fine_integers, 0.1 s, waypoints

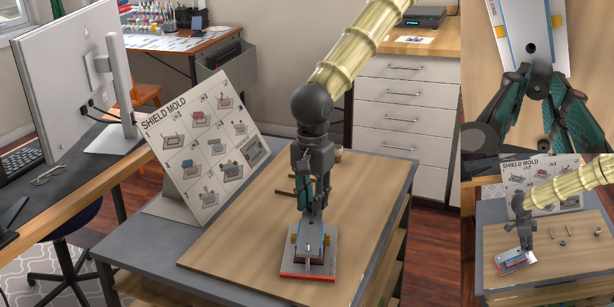R 586 274 102, 0 0 -100, 100 -7 0, 25. Camera 176 1083 698, 55 -70 -46, -81 -58 -9
58575,27354,10246,22969,21428,23,2491

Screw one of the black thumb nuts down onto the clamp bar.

58546,27391,10244,22737,21621,40,99
